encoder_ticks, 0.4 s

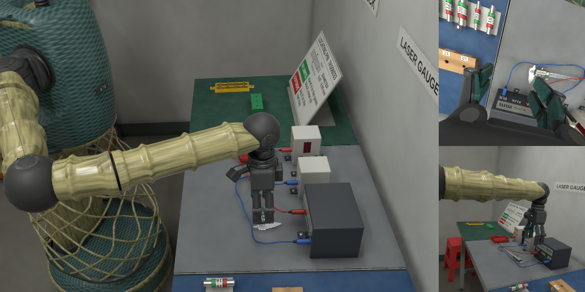R joints 94 43 87 89 92 89 -158, 841 -239 185, 2 -1 -100, -39 92 -1, 79. Torso joints 622. Camera 1096 -981 994, -35 71 -62, 91 40 -5
3119,2540,3035,3055,3097,3064,253,79,622

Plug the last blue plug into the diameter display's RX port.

3121,2542,3035,3058,3101,3068,253,79,622
